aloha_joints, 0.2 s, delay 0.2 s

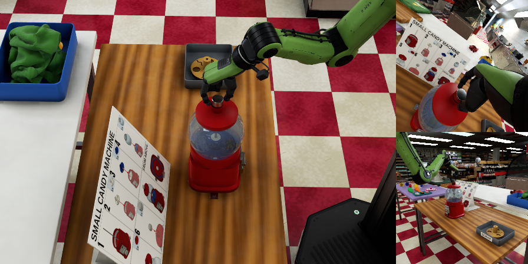R joints 12 17 113 -91 29, 516 -280 325, 0 0 -100, 89 -46 0, 19, tips 6 23 125, 24 69 125, 7 44 70, -10 41 62. Torso joints 897. Base. Camera 991 616 1406, -27 -58 -77, -91 42 1
[0.202, 0.299, 1.966, -1.593, 0.505, 0.19, 0.006, 0.023, 0.125, 0.024, 0.069, 0.125, 0.007, 0.044, 0.070, -0.010, 0.041, 0.062, 0.897, 0.000, 0.000, 0.000]

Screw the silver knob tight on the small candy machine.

[0.203, 0.298, 1.965, -1.593, 0.505, 0.00, 0.008, 0.045, 0.123, 0.024, 0.048, 0.120, 0.007, 0.044, 0.070, -0.010, 0.041, 0.062, 0.897, 0.000, 0.000, 0.000]
